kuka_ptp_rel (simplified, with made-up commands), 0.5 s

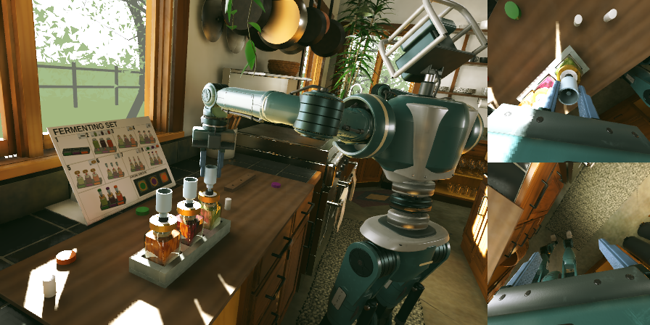R joints 103 55 -86 122 -75 98 -111, 364 -202 254, 0 0 -100, 0 -100 0, 110. L joints 75 125 -76 107 -82 89 -33, 178 598 203, 0 0 -100, -28 -96 0, 33. Torso joints 502. Base. Camera -576 888 476, 85 -44 -28, -43 -90 11

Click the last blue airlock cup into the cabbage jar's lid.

R: PTP_REL {A1 0.00, A2 -0.31, A3 -0.04, A4 -0.21, A5 -0.01, A6 0.03, A7 0.10}
L: PTP_REL {A1 -0.23, A2 -0.35, A3 -2.38, A4 -0.02, A5 -0.67, A6 -2.42, A7 0.00}
L: GRIP(23.9)
